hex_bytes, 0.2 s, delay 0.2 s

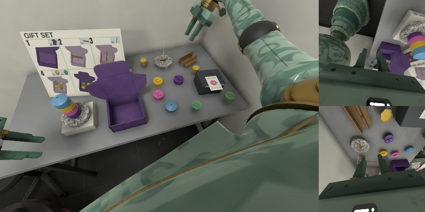R 147 341 620, -40 91 -8, 39 10 -91, 34. L -325 344 88, 49 86 14, -27 -1 96, 30. Base. Camera 553, 0 85 53, 100 0 0

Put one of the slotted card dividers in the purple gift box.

8088057FB7E67FE7FCB15800800800800800800BA1800800800
